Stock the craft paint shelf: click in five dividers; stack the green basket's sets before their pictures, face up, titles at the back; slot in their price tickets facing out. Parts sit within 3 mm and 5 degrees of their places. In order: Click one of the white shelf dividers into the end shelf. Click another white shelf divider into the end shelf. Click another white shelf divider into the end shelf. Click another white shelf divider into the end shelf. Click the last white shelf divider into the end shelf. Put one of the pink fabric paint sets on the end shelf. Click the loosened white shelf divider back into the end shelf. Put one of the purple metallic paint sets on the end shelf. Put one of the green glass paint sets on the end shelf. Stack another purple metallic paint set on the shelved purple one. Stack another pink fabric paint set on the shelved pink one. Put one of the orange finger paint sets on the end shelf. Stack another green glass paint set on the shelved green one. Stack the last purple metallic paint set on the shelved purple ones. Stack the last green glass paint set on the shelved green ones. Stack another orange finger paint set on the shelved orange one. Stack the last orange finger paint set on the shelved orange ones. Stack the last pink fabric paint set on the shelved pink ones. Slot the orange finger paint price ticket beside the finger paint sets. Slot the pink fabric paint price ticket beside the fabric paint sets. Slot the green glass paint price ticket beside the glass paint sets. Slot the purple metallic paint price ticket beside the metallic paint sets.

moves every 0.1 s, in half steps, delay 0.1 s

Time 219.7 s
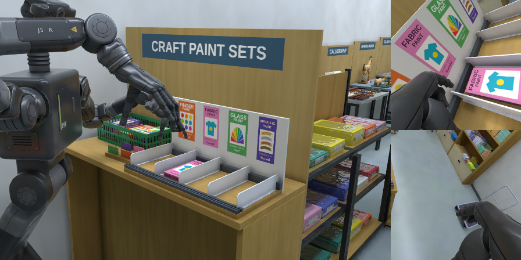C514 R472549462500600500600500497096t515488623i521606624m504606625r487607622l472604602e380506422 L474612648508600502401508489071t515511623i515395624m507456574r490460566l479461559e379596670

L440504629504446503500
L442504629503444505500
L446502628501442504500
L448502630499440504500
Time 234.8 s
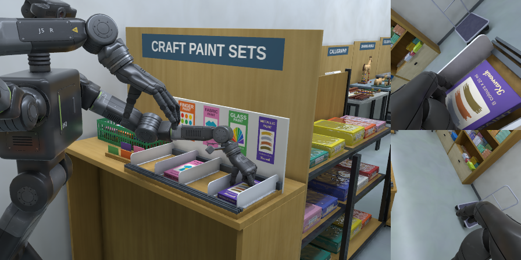C514 R472549461500600500600500497096t515488623i521606624m504606625r487607622l472604602e380505422 L546641574506600506427501568064t514507624i515401625m507455562r490457556l478459551e453593614

L497500504
Lt501501500
hold
Lt501501500
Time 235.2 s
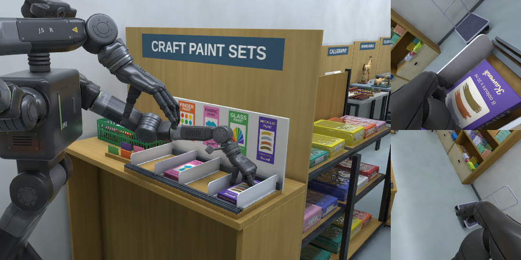C514 R472549461500600500600500497096t515488623i521606624m504606625r487607622l472604602e380505422 L545641574507600505427501568066t514508624i515399625m507455562r490457556l478459551e453593614

hold
hold
Lt501502499i501502500
hold
L498498502i500503501
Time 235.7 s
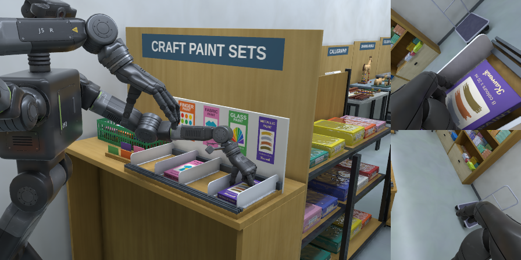C514 R472549461500600500600500497096t515488623i521606624m504606625r487607622l472604602e380505422 L545641575507600505427501568066t514508624i515401625m507455562r490457556l478459551e453593615

L498494502i500503501
L498490502i500505502
L497482504i500505501
L497464504i500505501
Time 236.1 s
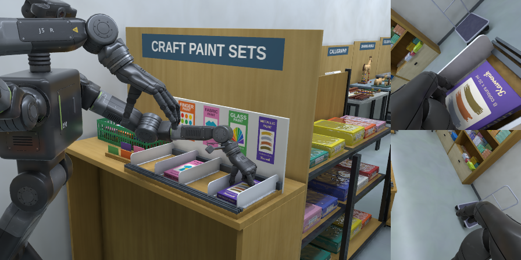C514 R472549461500600500600500497096t515488623i521606624m504606625r487607622l472604602e380505422 L545640574507600505427501568065t515508624i516403626m507455562r490457556l478459551e453593615

L498444502
L498424502
L498414502i500497500
L499418504t500501499i500494499
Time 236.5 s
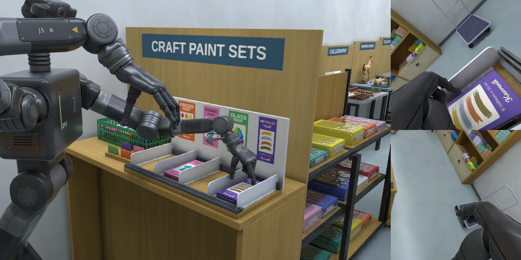C514 R472549461500600500600500497096t515488623i521606624m504606625r487607622l472604602e380506422 L545629574507600505427501568062t515508624i516407627m507455562r490457556l478459551e454591617

L498436502t499500500i500493498m500500501r500501501l500500501
L498462500t500499501i500495499m500501505r500502504l500500503
Lt500500501i500497499m500501506r500501503l500501503
Lm500500506r500502506l501502505
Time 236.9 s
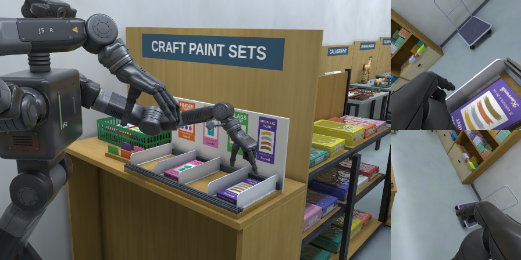C514 R472549461500600500600500497096t515488623i521606624m504606625r487607622l472604602e380505422 L545618575507600505426501568066t515509624i515401626m507456565r490458558l478459553e456586618

Li499498499m500500506r500501504l500501503
Lm500500505r500500504l500500503
Lt505497501i500496499m500501505
Lt533477501i503486495m499500517r500501505l500500502
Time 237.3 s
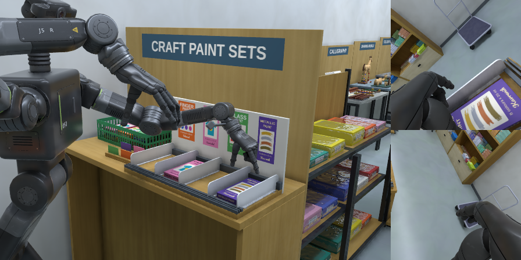C514 R472549461500600500600500497096t515488623i521606624m504606625r487607622l472604602e380506422 L545618574507600505427501568067t515509624i515398625m507456573r490459563l478460557e456586618

Lt556448488i507471485m497471547r498494534l500500516
Lt553422468i509465476m497418545r494455556l494480541
Lt518413453i509475481m499398515r488403533l482438540
Lt489435461m501422487r492403501l480423515
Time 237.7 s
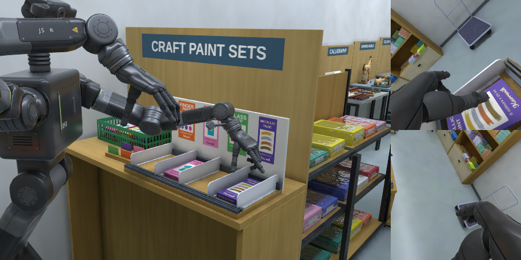C514 R472549461500600500600500497096t515488623i521606624m504606625r487607622l472604602e380505422 L545618574507600505427501568047t577449607i522366608m503407627r485440612l477454588e456586618

Lt479464479i503496495r499438478l486441491
Lt490490495i499501501m500493494r502484489l496476488
Lt496505505i493522517m499519511r502505504l500495497
Lt493520512i490554526m499567515r503549520l502517510
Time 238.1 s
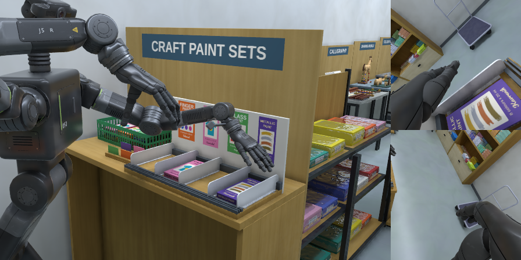C514 R472549461500600500600500497096t515488623i521606624m504606625r487607622l472604602e380505422 L545618574507600505427501568027t561400576i525362603m504354609r482358601l459383591e456586618

Lt481533512i493578520m501596483r507589499l511560507
Lt470543502i498567506m503579458r507589462l517575479
Lt471537493i500538497m502538456r505553451l514556461
Lt480525493i501513497r502515467l509521462
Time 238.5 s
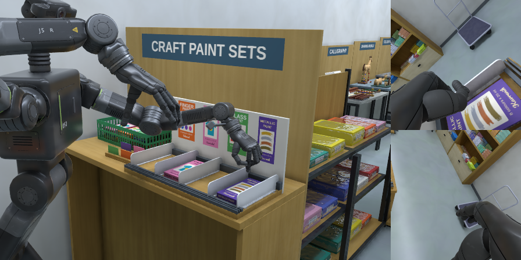C514 R472549461500600500600500497096t515488623i521606624m504606625r487607622l472604602e380505422 L545618574507600505427501568000t537436587i517444627m505453590r489455590l471454589e456586618

Lt490511496i500505499m500502493
Lt495503497m500500495r500500494l501500493
L490498499498500502500t498502499m500500496r500500495
L475498493495500503500t498502499i500502500
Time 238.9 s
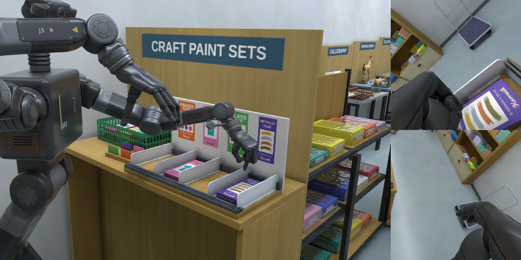C514 R472549461500600500600500497096t515488623i521606624m504606625r487607622l472604602e380505422 L545618574507600505427501568000t523454582i517452625m506456576r490460569l477462560e456586618

L452500481493500507500t498501499i500500501
L431502470491500509500
L418502465488500513500
L414502462488502515500i500501500
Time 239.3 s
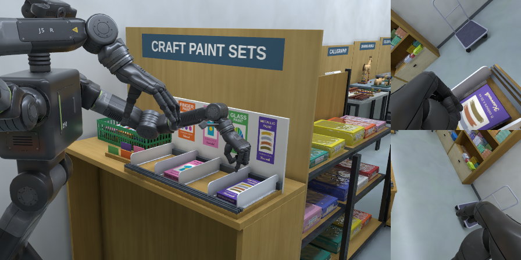C514 R472549461500600500600500497096t515488623i521606624m504606625r487607622l472604602e380505422 L535619569502600500426501568000t521456581i517452624m506456574r490460566l478461560e453591620

L424502467488502513500i500502500e475530519
L439502476491500509500
L460506484495500507500i500499500
L481516493
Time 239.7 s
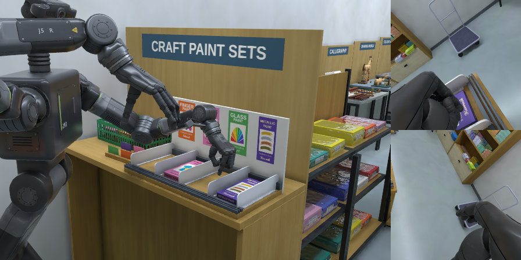C514 R472549461500600500600500497096t515488623i521606624m504606625r487607622l472604602e380506422 L521620563495600493427501568000t521456581i517454624m506456574r490460566l478461560e447598624

L494532499
L500552502
L500560502
L500556502
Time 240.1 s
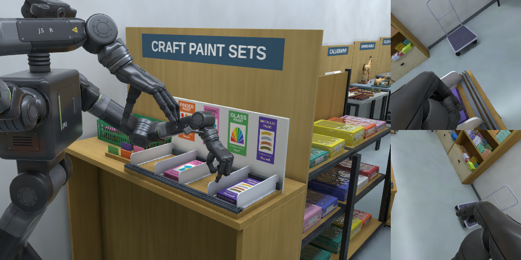C514 R472549461500600500600500497096t515488623i521606624m504606625r487607622l472604602e380506422 L520627562493600493427500568000t521456581i517452624m506456574r490460566l478461560e445601624

L498546502
L497534504
L497524504
L499528506
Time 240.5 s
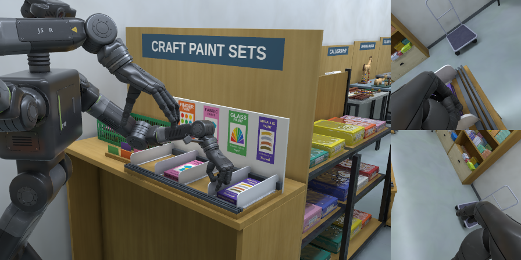C514 R472549461500600500600500497096t515488623i521606624m504606625r487607622l472604602e380506422 L520634562494600493427500568000t521456580i517452624m506456574r490460566l478461560e443604623

L501530506
L505530509
L507530509
L507530509
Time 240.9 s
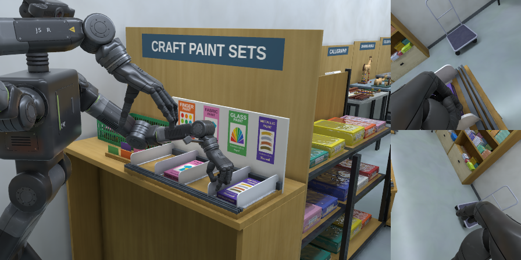C514 R471549461500600500600500497096t515488623i521606624m504606625r487607622l472604602e380506422 L520634562494600493427500568000t522456580i517452624m506456574r490460566l478461560e443603623

L505530507t499501500
hold
L497514510498500500500t499503501
L492506511
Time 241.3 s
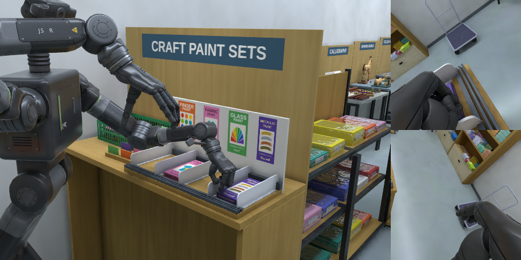C514 R472549461500600500600500497096t515488623i521606624m504606625r487607622l472604602e380505422 L522636562493600493427499568000t522454579i517452624m506456574r490460566l478461560e444603622

L492490511t499503502
L494466511t499504502
L497442510
L499426504
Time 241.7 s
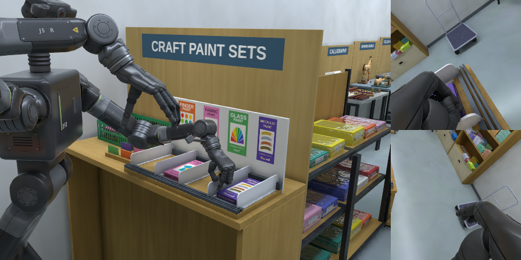C514 R472549462500600500600500497096t515488623i521606624m504606625r487607622l472604602e380505422 L521632563493600493427499568000t521457581i517452624m506456574r490460566l478461560e444603623

L509430505501500496500t500499500
L527446512507500493500
L545468522511500491500
L560484530514500488500t500499499
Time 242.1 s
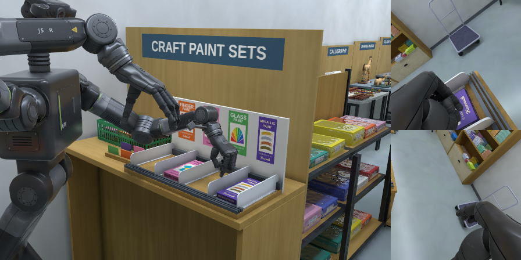C514 R472549461500600500600500497096t515488623i521606624m504606625r487607622l472604602e380506422 L525620565496600496427500568000t521456581i517452624m506456574r490460566l478461560e447598624

L570494536514500484500
L574498536516500484500
L566498533516500486500
L549498527512500487500
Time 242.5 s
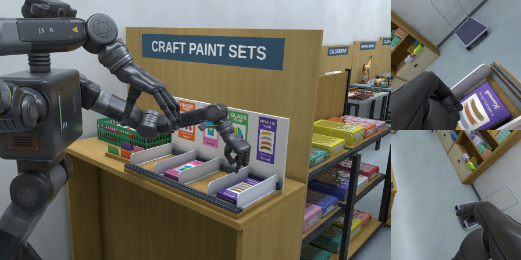C514 R472549462500600500600500497096t515488623i521606624m504606625r487607622l472604602e380506422 L539620572505600506427500568000t521456580i517452624m506456574r490460566l478461560e453591621

L530498518507500491500
hold
hold
hold
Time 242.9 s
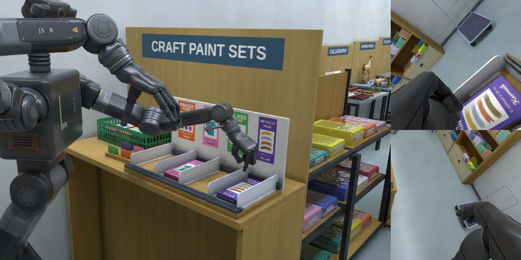C514 R472549461500600500600500497096t515488623i521606624m504606625r487607622l472604602e380506422 L545619575510599511427500568000t521456580i517452624m506456574r490460566l478461560e455587619

hold
Re500492498 L483498494498500502500e492500503
L464498485493500505500
L441498476488500511500
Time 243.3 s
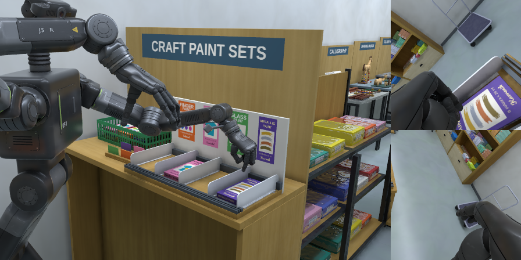C514 R472549461500600500600500497096t515488623i521606624m504606625r487607622l472604602e380505422 L543619573509599510427500568000t521456580i517452624m506456574r490460566l478461560e455587619

L425502470484500516500
L416498462481500518500
L418498465482500516500
L429498470486500514500
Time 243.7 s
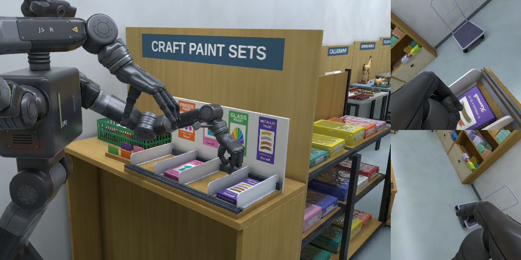C514 R472549462500600500600500497096t515488623i521606624m504606625r487607622l472604602e380505422 L529620567500600499427500568000t521456580i517452624m506456574r490460566l478461560e450593622

L448500479490500511500
L473510488
L488524498
L498542502498500502500
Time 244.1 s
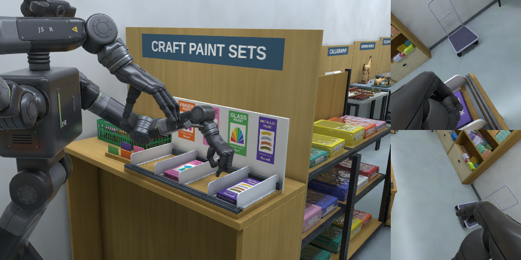C514 R472549461500600500600500497096t515488623i521606624m504606625r487607622l472604602e380505422 L520621562494600494427500568000t521456580i517452624m506456574r490460566l478461560e446598624

L500554502
L500558502
L498554502
L498540502
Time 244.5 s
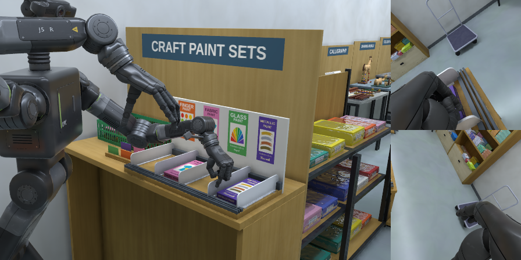C514 R472549461500600500600500497096t515488623i521606624m504606625r487607622l472604602e380505422 L520632562493599493427500568000t521456580i517452624m506456574r490460566l478461560e443602623

L498528502
L499526504
L501530506
L503532508t501500500
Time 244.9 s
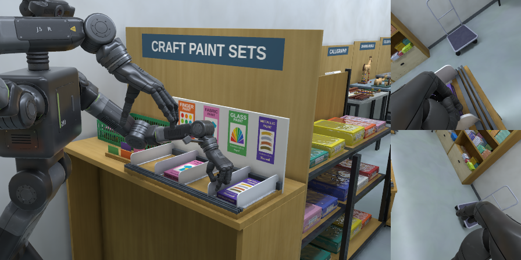C514 R471549461500600500600500497096t515488623i521606624m504606625r487607622l472604602e380504422 L520634562494600492427501568000t521456580i517452624m506456574r490460566l478461560e442603623

L505532509
L507532509
L505532507
L503532506t499499500
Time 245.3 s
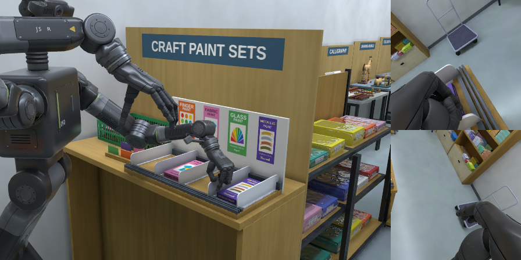C514 R471549461500600500600500497096t515488623i521606624m504606625r487607622l472604602e380504422 L521634562494600493427500568000t522457580i517452624m506456574r490460566l478461560e443602622

hold
L497516510
L492502511t498502501
L492480511
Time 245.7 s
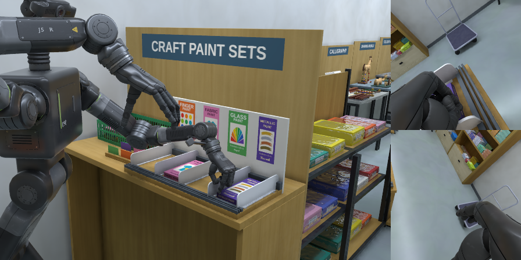C514 R472549461500600500600500497096t515488623i521606624m504606625r487607622l472604602e380504422 L522636562493600493427500568000t522454579i517452624m506456574r490460566l478461560e443602622

L495454509
L499432506t499503502
L502426502500502498500t500501501
L517436508503500494500t501500500
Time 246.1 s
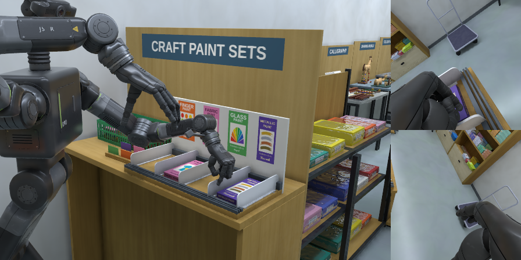C514 R472549462500600500600500497096t515488623i521606624m504606625r487607622l472604602e380504422 L521627563493600493427500568000t520456581i517452624m506456574r490460566l478461560e444601623

L536456517507500491500
L557476528512500487500
L568490533516500486500
L574498538518500484500
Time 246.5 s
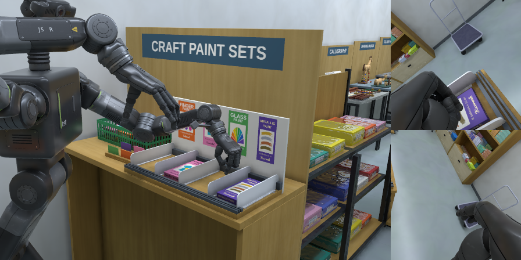C514 R472549461500600500600500497096t515488623i521606624m504606625r487607622l472604602e380505422 L530620567500600499427500568000t521456580i517452624m506456574r490460566l478461560e449595623

L572498538516500484500
L556498530514500486500
L539498522510500489500
L520498513
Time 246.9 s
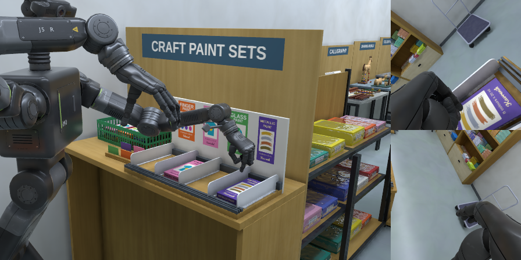C514 R472549461500600500600500497096t515488623i521606624m504606625r487607622l472604602e380505422 L543620573509599510427500568000t521456580i517452624m506456574r490460566l478461560e454588619

hold
hold
hold
L480500495497500504500
L464500485493500507500
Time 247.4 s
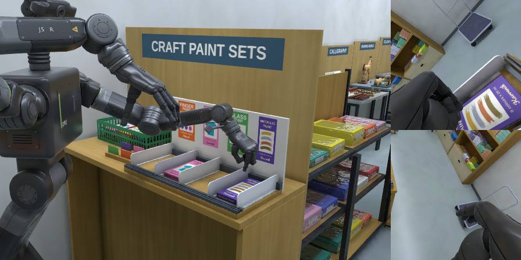C514 R472549461500600500600500497096t515488623i521606624m504606625r487607622l472604602e380505422 L545619575510599511427500568000t521456580i517452624m506456574r490460566l478461560e455587618

L441498476488500511500
L425496470484500514500
L414498464482500516500
L416498462482500516500
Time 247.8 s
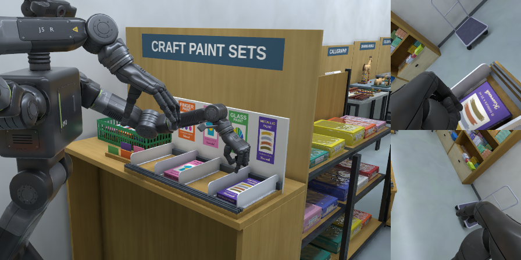C514 R472549461500600500600500497096t515488623i521606624m504606625r487607622l472604602e380505422 L535620570504600504427500568000t521456580i517452624m506456574r490460566l478461560e451592621

L433498471486500514500
L450500479488500513500
L473510490
L488524496
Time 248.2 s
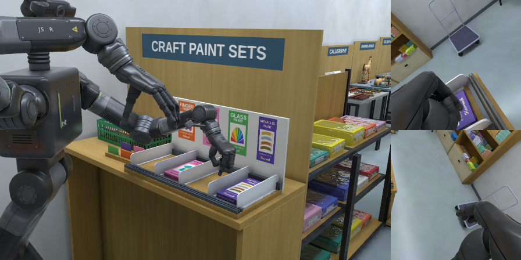C514 R472549461500600500600500497096t515488623i521606624m504606625r487607622l472604602e380505422 L521620563495600494427500568000t521456580i517452624m506456574r490460566l478461560e446598623

L496542499
L498556502
L499560504
L499552504
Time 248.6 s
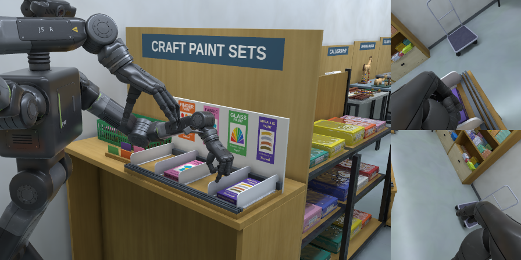C514 R472549461500600500600500497096t515488623i521606624m504606625r487607622l472604602e380505422 L520627562493600493427500568000t521456580i517452624m506456574r490460566l478461560e444601623

L498540502
L498528502
L499528504
L501532504
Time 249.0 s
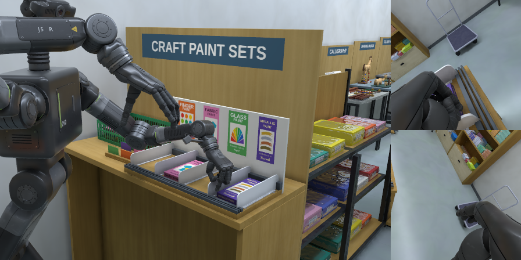C514 R472549462500600500600500497096t515488623i521606624m504606625r487607622l472604602e380504422 L520634562494600492427501568000t521456580i517452624m506456574r490460566l478461560e442603622

L503532506
L505534509t500499500
L507534509
L507534507
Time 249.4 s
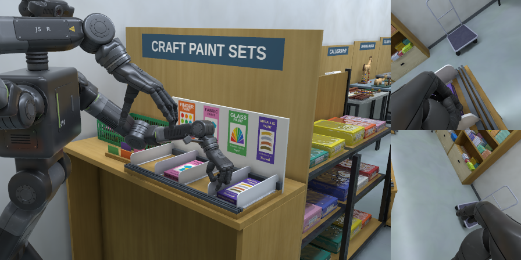C514 R471549461500600500600500497096t515488623i521606624m504606625r487607622l472604602e380504422 L520634562494600493427501568000t522457581i517452624m506456574r490460566l478461560e442603622

hold
L503532506t498498499
L499522508t498499500
L495504509
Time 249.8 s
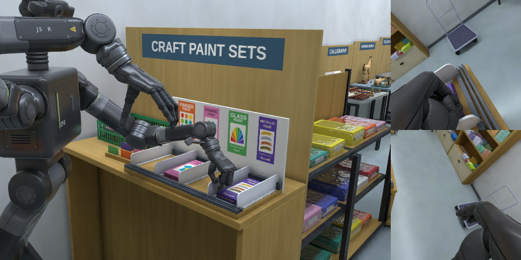C514 R472549461500600500600500497096t515488623i521606624m504606625r487607622l472604602e380504422 L522636562493600493427500568000t522454579i517452624m506456574r490460566l478461560e443603621

L494480511
L495454509t499502501
L499430506t499503501
L502426502t500502501
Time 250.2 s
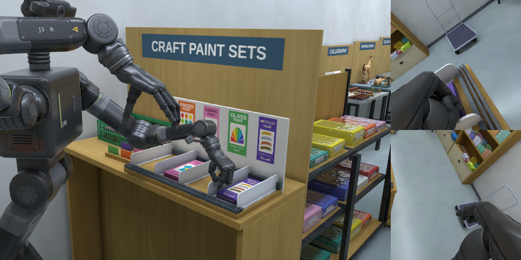C514 R472549462500600500600500497096t515488623i521606624m504606625r487607622l472604602e380504422 L521632563493600493427499568000t520454580i517452624m506456574r490460566l478461560e443602622

L519438509503500496500t501501500
L536456517509500493500
L555476528514500488500
L566490533516500484500
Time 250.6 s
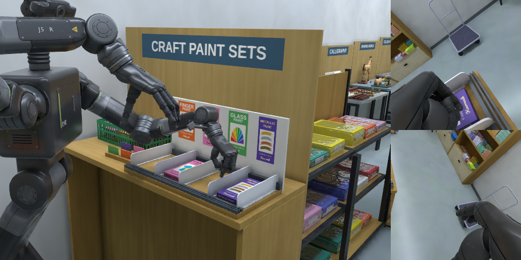C514 R472549461500600500600500497096t515488623i521606624m504606625r487607622l472604602e380505422 L525621565496600496427500568000t521456580i517452624m506456574r490460566l478461560e447597622

L572498538516500484500
L572498538516500484500
L558498530514500486500
L539498522510500489500
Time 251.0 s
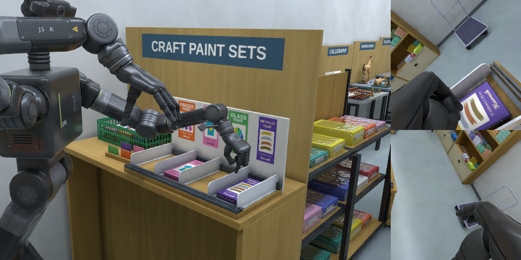C514 R472549462500600500600500497096t515488623i521606624m504606625r487607622l472604602e380505422 L539620572506600507427500568000t521456580i517452624m506456574r490460566l478461560e453590619

L520498513
hold
hold
hold
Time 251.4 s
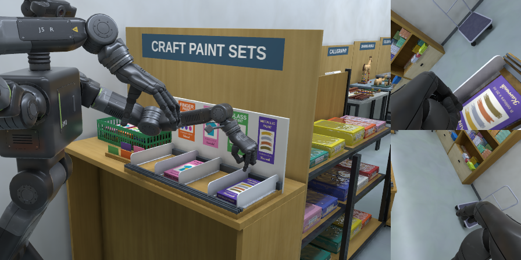C514 R472549461500600500600500497096t515488623i521606624m504606625r487607622l472604602e380505422 L545620575510599511427500568000t521456580i517452624m506456574r490460566l478461560e455587618

hold
L480500495498500502500
L461498487493500505500
L441498476488500511500
L427496470484500514500e477528523
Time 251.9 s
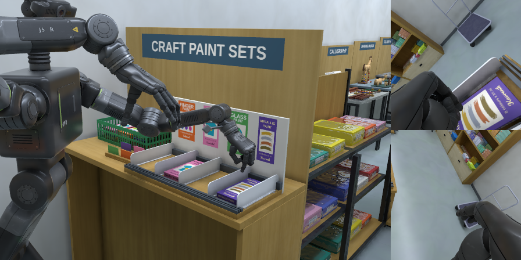C514 R472549461500600500600500497096t515488623i521606624m504606625r487607622l472604602e380505422 L542620573509599509427500568000t521456580i517452624m506456574r490460566l478461560e453589619

L416498464481500518500
L418498465481500518500
L431500470486500514500
L450500479490500511500
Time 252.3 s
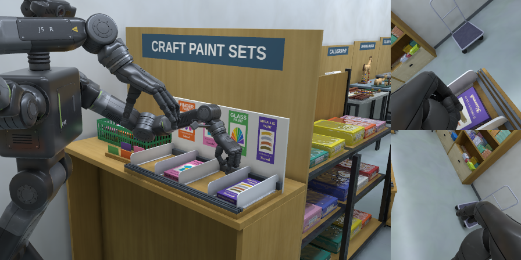C514 R472549462500600500600500497096t515488623i521606624m504606625r487607622l472604602e380504422 L527620566498600498426500568000t521456580i517452624m506456574r490460566l478461560e448595623

L471512490
L488524498
L498544502498502500500
L500554502
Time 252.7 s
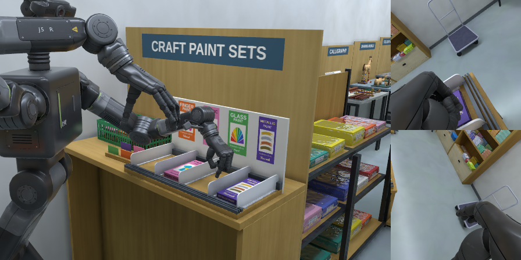C514 R472549461500600500600500497096t515488623i521606624m504606625r487607622l472604602e380504422 L519622562494600494426500568000t521456580i517452624m506456574r490460566l478461560e445599624

L498558502
L500552502
L500540502
L500528502
